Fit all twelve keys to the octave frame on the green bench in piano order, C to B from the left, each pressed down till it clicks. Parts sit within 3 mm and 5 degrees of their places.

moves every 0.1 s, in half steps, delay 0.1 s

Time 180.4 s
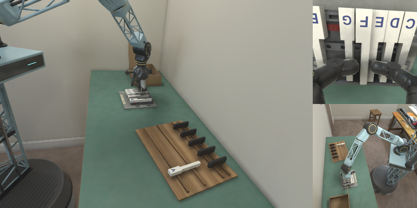C527 R485626523502600501467500595018t500478658i530616664m500520661r470618663e436480449

R499498498i500506495m500500499r500508493
R496488498i500504497r500505496
R492480495498500501500i500502498r500504496
R485484491498502504500e495490489
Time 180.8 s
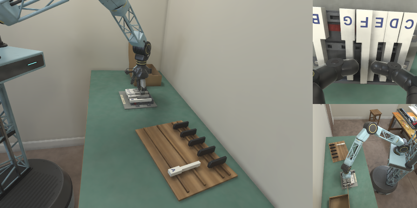C527 R485624523502600501467500595018t500478658i530624657m500520660r470623658e435479448

R479494489498508504500i500502498e498494489
R486500492499540503500e492486510
R493500500501576502500e486480530
R498500501501592502500
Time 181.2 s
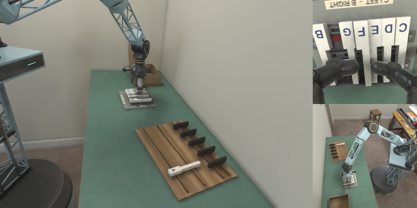C527 R482623521500600500488500599018t500478658i530623659m500520660r470625657e434476448

R500500500500594500500
R500498500500594500500
R499498503500596500500
R500500500500598500500
